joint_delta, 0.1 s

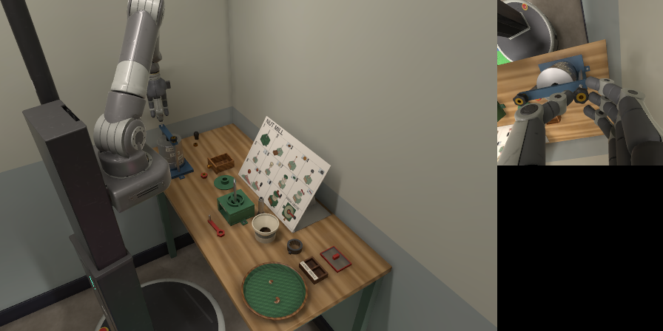R joints -31 39 28 101 -38 54 -9, 401 440 1044, 0 0 -100, 43 90 0, 26, tips 0 -24 176, 30 18 177, 0 25 179, -30 18 177. Torso joints 899. Camera -253 -948 1863, 52 61 -60, 76 -65 -1

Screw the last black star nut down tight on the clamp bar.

R494517491504496476515485t500505498i500500500m500490497r500501500
